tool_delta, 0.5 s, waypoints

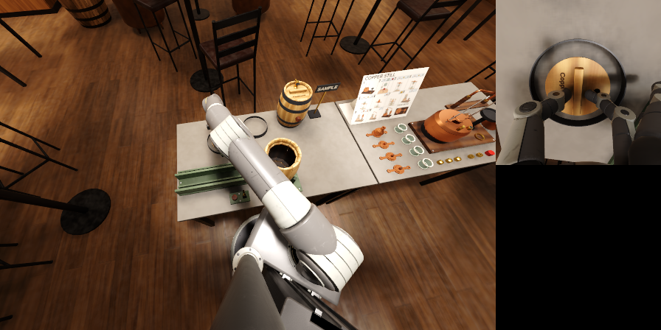R -165 877 593, 0 100 0, 35 0 -94, 23, tips 0 -24 176, 30 124 157, 0 22 178, -30 124 157. Base. Camera 917, 0 91 42, 100 0 0

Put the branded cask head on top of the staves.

R501500503500500500477t500510498i500500501m500487497r500499501 B500500500
